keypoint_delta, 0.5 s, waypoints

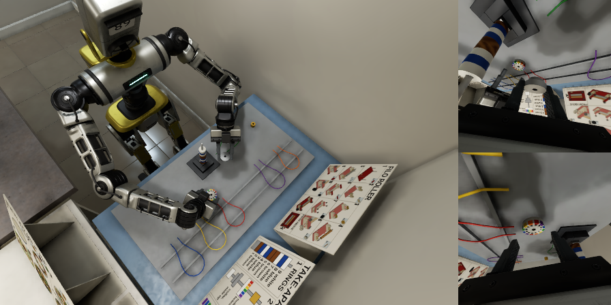R -23 917 250, 30 79 54, -87 0 49, 63. L 38 830 388, 4 79 -62, 100 0 6, 38. Base. Camera 984, 6 90 44, 100 -6 0

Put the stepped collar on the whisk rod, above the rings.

L460409533420500495496500511 B500500500
